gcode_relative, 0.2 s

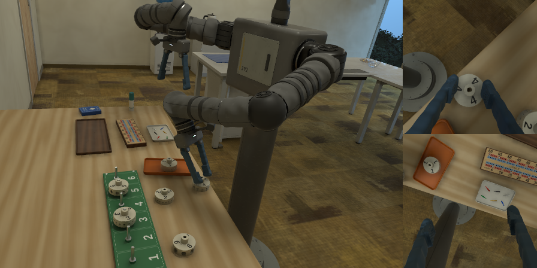R 347 -176 280, 0 0 -100, 20 -98 0, 124. L 404 122 46, -17 47 -87, 94 33 0, 41. Camera 996 793 637, -58 -69 -44, -79 60 11

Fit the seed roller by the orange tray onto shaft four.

T2 G91 G1 X-0.3 Y0.2 Z0.1
